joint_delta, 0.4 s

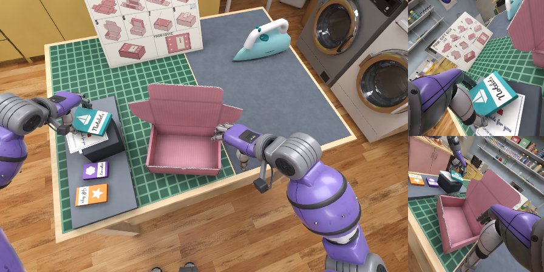R joints 32 58 2 127 72 -77 -1, 430 -254 162, 7 6 -100, 82 57 9, 96, tips 15 -12 123, 21 106 124, 4 106 125, -13 107 121. L joints 74 37 -43 95 43 -78 18, 600 181 123, 3 9 -100, -95 31 0, 73, tips 15 -5 124, 24 -94 126, 6 -94 125, -11 -43 55. Torso joints 465. Base. Camera 222 -121 719, 43 -11 -90, -13 -99 6

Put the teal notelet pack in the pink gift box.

R500500500500500500500500t500500500i500500500m500500500r500499500 L489511493547657532282485t501470496i499515501m500516498r500500500 B500500500
